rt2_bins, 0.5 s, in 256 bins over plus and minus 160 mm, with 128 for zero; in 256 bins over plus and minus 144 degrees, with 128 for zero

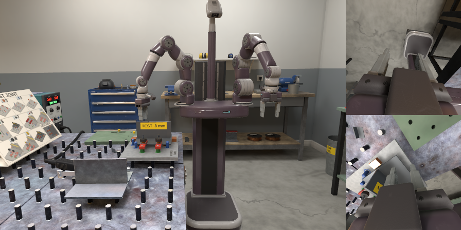R 161 -444 184, 2 0 -100, -91 41 -2, 34. L 328 262 231, -1 -1 -100, -3 -100 1, 65. Base. Camera 1570 -211 481, -98 -3 -19, -3 100 -2

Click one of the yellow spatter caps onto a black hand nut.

0 50 90 91 128 128 130 164 128 128 128 128 128 128 79 128 128 128
